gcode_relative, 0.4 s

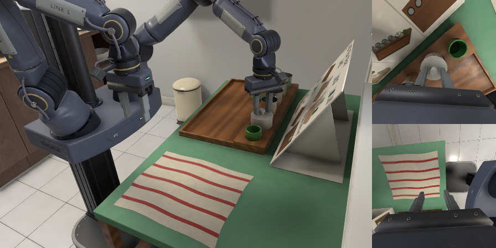R 381 -148 219, 0 0 -100, -100 -8 0, 49. L 576 227 88, 0 0 -100, -65 -76 1, 32. Base. Camera 889 -600 571, -53 68 -51, 82 56 -10

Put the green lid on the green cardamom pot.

T2 G91 G1 X-1.4 Y3.0 Z18.5 A0.1 B-0.4 C0.0 S42.7
